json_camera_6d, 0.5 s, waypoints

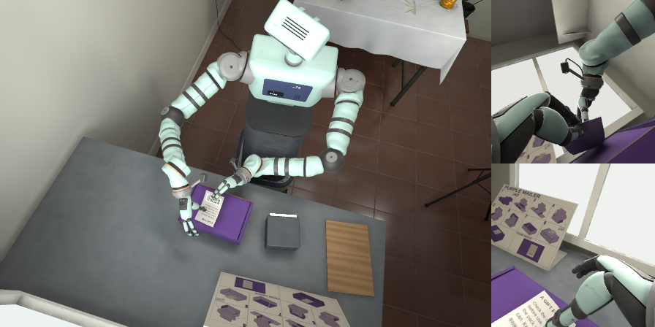R -158 200 944, 43 58 69, -21 81 -55, 79, tips 13 -7 104, 18 85 105, 4 85 105. L -111 117 988, -72 69 6, 12 4 99, 0, tips 13 -33 104, 17 -41 105, 4 -44 104. Base. Camera 1863, 6 -44 -90
{"right": {"position": [-0.158, 0.200, 0.944], "rotation": [0.879, -0.088, -0.469, -0.213, 0.807, -0.551], "gripper": 0.079, "thumb": [0.013, -0.007, 0.104], "index": [0.018, 0.085, 0.105], "middle": [0.004, 0.085, 0.105]}, "left": {"position": [-0.111, 0.117, 0.988], "rotation": [-0.681, -0.724, 0.108, 0.117, 0.038, 0.992], "gripper": 0.000, "thumb": [0.013, -0.033, 0.104], "index": [0.017, -0.041, 0.105], "middle": [0.004, -0.044, 0.104]}, "base": [0.000, 0.000, 0.000]}

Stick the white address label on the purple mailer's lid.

{"right": {"position": [-0.145, 0.221, 0.975], "rotation": [0.878, -0.090, -0.471, -0.212, 0.807, -0.551], "gripper": 0.079, "thumb": [0.013, -0.007, 0.104], "index": [0.018, 0.085, 0.105], "middle": [0.004, 0.085, 0.105]}, "left": {"position": [-0.110, 0.121, 1.016], "rotation": [-0.681, -0.724, 0.108, 0.118, 0.037, 0.992], "gripper": 0.000, "thumb": [0.015, -0.040, 0.101], "index": [0.017, -0.034, 0.102], "middle": [0.004, -0.042, 0.103]}, "base": [0.000, 0.000, 0.000]}
